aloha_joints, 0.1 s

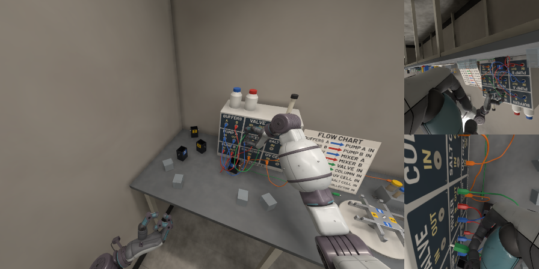R joints 42 27 -5 100 48 -89 161, 806 -286 1063, 80 55 -24, -20 -12 -97, 0, tips 25 47 133, 28 64 136, 9 54 88. L joints -9 21 -3 109 -49 57 -78, 463 134 935, 56 -42 71, -1 86 51, 7, tips 24 -39 133, 26 -77 135, 9 -54 93. Torso joints 542. Base. Camera 151 -6 1537, 81 -6 -58, -7 -100 0
[-0.164, 0.360, -0.052, 1.894, -0.862, 0.986, -1.364, 0.06, 0.024, -0.039, 0.133, 0.026, -0.077, 0.135, 0.009, -0.054, 0.093, 0.734, 0.473, -0.082, 1.743, 0.834, -1.549, 2.816, 0.00, 0.025, 0.047, 0.133, 0.028, 0.064, 0.136, 0.009, 0.054, 0.088, 0.542, 0.000, 0.000, 0.000]

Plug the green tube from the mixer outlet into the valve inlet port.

[-0.164, 0.360, -0.052, 1.894, -0.862, 0.987, -1.364, 0.06, 0.024, -0.038, 0.133, 0.026, -0.077, 0.135, 0.009, -0.055, 0.093, 0.737, 0.474, -0.082, 1.739, 0.835, -1.550, 2.814, 0.00, 0.024, 0.051, 0.132, 0.028, 0.059, 0.133, 0.009, 0.054, 0.088, 0.542, 0.000, 0.000, 0.000]
